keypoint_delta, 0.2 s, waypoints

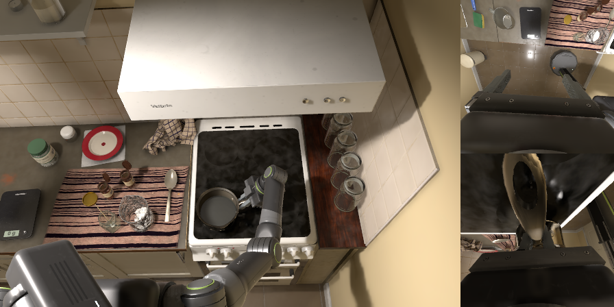R -26 1320 551, -61 78 -16, 25 -1 -97, 17. L -902 756 411, 0 100 0, 100 0 1, 110. Camera 2293, -5 86 51, 100 5 0

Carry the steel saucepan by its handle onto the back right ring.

R543501510504498524484498556 L500500500499500499499500499
